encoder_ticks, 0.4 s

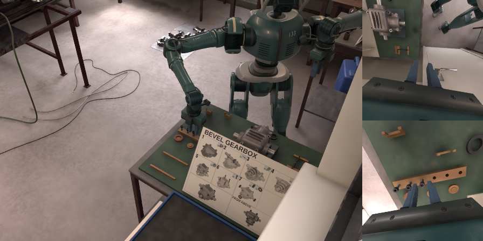R joints 95 71 -109 94 -90 75 -121, 445 -420 921, 0 -1 -100, 59 81 -1, 25. L joints 135 20 -107 78 -49 99 -81, 448 81 1260, 0 -1 -100, -70 71 -1, 22. Torso joints 426. Base. Camera 1663 -472 2157, -72 0 -69, 1 100 -1
3127,2851,804,3119,1027,2906,674,25,3580,2271,831,2931,1488,3171,1131,22,426,0,0,2048

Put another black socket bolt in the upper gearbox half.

3127,2852,806,3116,1034,2906,668,2,3580,2271,831,2931,1487,3171,1131,22,426,0,0,2048
